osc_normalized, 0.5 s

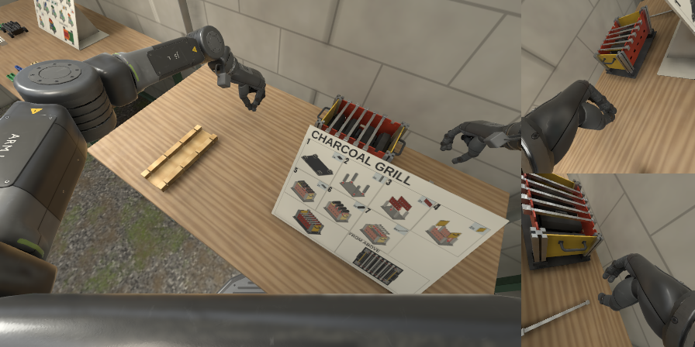R 448 -534 941, 0 -1 -100, 99 13 0, 30, tips 15 24 125, 23 69 126, 7 69 126, -10 40 66, -21 39 60. L 607 22 968, 0 0 -100, -31 95 0, 0, tips 14 -40 124, 23 -48 125, 6 -50 125, -10 -41 61, -22 -40 55. Base. Head 0 58. Camera 62 -3 1457, 53 0 -85, 0 -100 0

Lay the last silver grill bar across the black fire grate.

[-0.220, 0.062, -0.252, 0.004, -0.001, 0.580, 0.38, 0.000, 0.000, 0.000, 0.000, 0.000, 0.000, 0.000, 0.000, 0.000, 0.000, 0.000, 0.000, 0.000, 0.000, 0.000, 0.000, 0.000, 0.000, 0.000, 0.000, 0.000, 1.00, 0.000, 0.000, 0.000, 0.000, 0.000, 0.000, 0.000, 0.000, 0.000, 0.000, 0.000, 0.000, 0.000, 0.000, 0.000, 0.000, 0.000, 0.000, 0.000, 0.000]
